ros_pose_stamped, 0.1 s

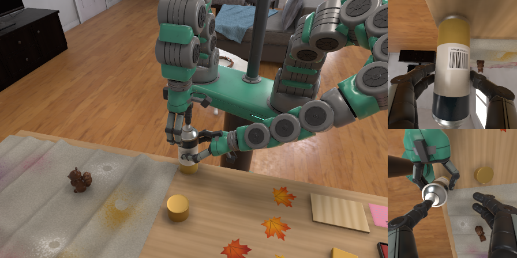R 525 34 971, -3 -1 -100, 96 26 -3, 78, tips 0 -48 146, 12 47 146, -12 47 146. L 479 27 860, 23 -85 -47, 97 26 0, 59, tips 0 38 145, 12 -38 146, -12 -37 146. Camera 987 387 1452, -64 -43 -63, -56 83 0
right_pose: {position: {x: 0.5255, y: 0.0339, z: 0.9711}, orientation: {x: -0.608, y: -0.794, z: 0.010, w: 0.009}}
right_gripper: {position: 0.0779}
right_thumb: {thumb_x: 0.0000, thumb_y: -0.0483, thumb_z: 0.1455}
right_index: {index_x: 0.0115, index_y: 0.0467, index_z: 0.1464}
right_middle: {middle_x: -0.0115, middle_y: 0.0469, middle_z: 0.1465}
left_pose: {position: {x: 0.4788, y: 0.0269, z: 0.8595}, orientation: {x: 0.521, y: 0.681, z: -0.313, w: 0.409}}
left_gripper: {position: 0.0587}
left_thumb: {thumb_x: 0.0000, thumb_y: 0.0384, thumb_z: 0.1452}
left_index: {index_x: 0.0115, index_y: -0.0375, index_z: 0.1464}
left_middle: {middle_x: -0.0115, middle_y: -0.0373, middle_z: 0.1464}

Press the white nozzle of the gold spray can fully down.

right_pose: {position: {x: 0.5253, y: 0.0340, z: 0.9678}, orientation: {x: -0.608, y: -0.794, z: 0.005, w: 0.005}}
right_gripper: {position: 0.0769}
right_thumb: {thumb_x: 0.0000, thumb_y: -0.0466, thumb_z: 0.1464}
right_index: {index_x: 0.0115, index_y: 0.0476, index_z: 0.1464}
right_middle: {middle_x: -0.0115, middle_y: 0.0465, middle_z: 0.1465}
left_pose: {position: {x: 0.4788, y: 0.0267, z: 0.8593}, orientation: {x: 0.521, y: 0.680, z: -0.313, w: 0.409}}
left_gripper: {position: 0.0438}
left_thumb: {thumb_x: 0.0000, thumb_y: 0.0098, thumb_z: 0.1375}
left_index: {index_x: 0.0115, index_y: -0.0137, index_z: 0.1414}
left_middle: {middle_x: -0.0115, middle_y: -0.0135, middle_z: 0.1415}
